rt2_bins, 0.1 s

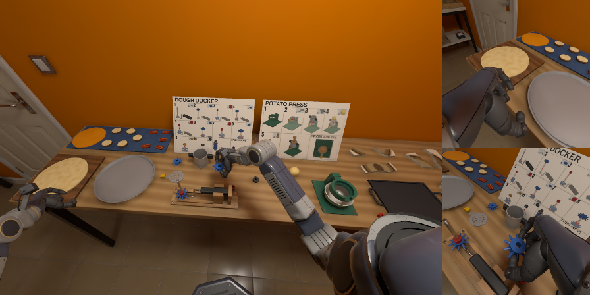R 516 -93 145, -5 41 -91, 99 12 0, 22, tips 17 22 106, 16 73 108, 6 45 62, -10 42 56, -22 42 51. L 527 467 119, 46 -42 -79, -68 -74 0, 30, tips 16 -16 107, 16 -77 108, 6 -43 74, -10 -40 66, -21 -39 59. Base. Head -12 46. Camera 112 -16 695, 68 -15 -72, -21 -98 0

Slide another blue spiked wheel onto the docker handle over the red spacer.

0 128 146 128 128 128 138 236 128 128 128 128 128 128 128 128 128 128 128 128 128 128 128 128 128 128 128 128 128 175 128 128 128 128 128 128 128 128 128 128 128 128 128 128 128 128 128 128 128 128
